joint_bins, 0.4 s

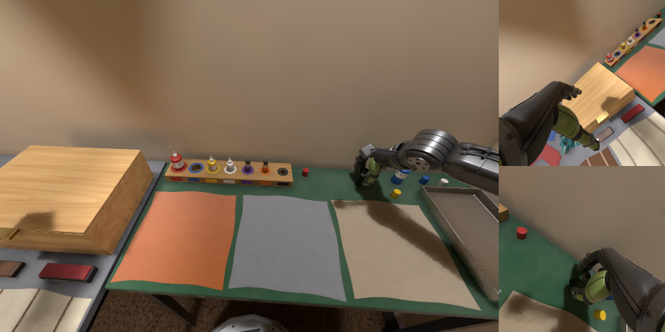R joints 80 85 -88 115 57 -58 53, 456 -408 46, 1 0 -100, 98 -21 1, 34, tips 15 22 125, 24 72 125, 6 72 125, -10 40 66, -21 39 59. L joints 108 93 -59 104 106 -101 -2, 318 450 313, -1 0 -100, -94 34 1, 96, tips 15 12 123, 21 -106 124, 4 -106 125, -13 -107 122, -28 -104 102. Torso joints 322. Base. Head -8 45. Camera 100 -11 494, 70 -10 -71, -14 -99 0

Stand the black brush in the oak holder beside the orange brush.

128 127 128 128 128 128 128 86 128 130 128 128 126 128 128 126 128 128 128 128 128 128 128 128 128 128 128 128 128 128 255 128 128 128 128 128 128 128 128 128 128 128 128 128 128 128 128 128 128 128 128 128
